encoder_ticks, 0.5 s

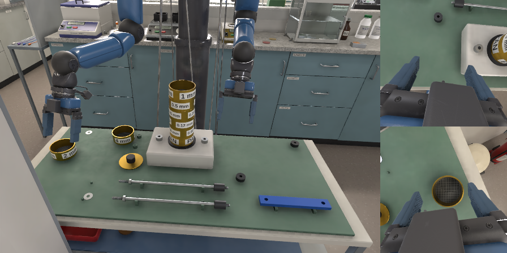R joints 20 -3 94 5 -66 -10, 486 -349 87, 42 -7 -91, -20 -98 -1, 94. L joints -3 -34 119 1 -51 -1, 351 199 122, 57 -4 -82, -6 -100 0, 94. Torso joints 845. Base. Camera 1058 124 547, -83 -9 -56, -12 99 2
2280,2010,3115,2102,1300,1935,94,2013,1666,3404,2054,1470,2042,94,845,0,0,2048

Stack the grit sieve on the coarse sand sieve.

2292,2020,3086,2103,1318,1921,94,2012,1666,3404,2052,1470,2045,94,845,0,0,2048
